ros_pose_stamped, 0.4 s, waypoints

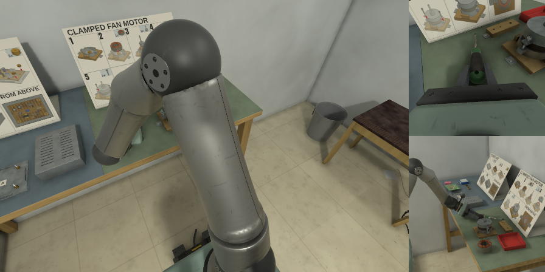R 578 92 22, 79 -35 -50, -41 -91 0, 32. Base. Camera 2 112 540, 59 -33 -74, -48 -87 0
pose: {position: {x: 0.5780, y: 0.0916, z: 0.0217}, orientation: {x: 0.847, y: -0.181, z: 0.489, w: 0.104}}
gripper: {position: 0.0316}
base: {forward: 0.0000, left: 0.0000, turn_left: 0.000}

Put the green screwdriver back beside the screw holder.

pose: {position: {x: 0.5780, y: 0.0913, z: 0.0180}, orientation: {x: 0.849, y: -0.181, z: 0.485, w: 0.103}}
gripper: {position: 0.0268}
base: {forward: 0.0006, left: 0.0000, turn_left: 0.000}
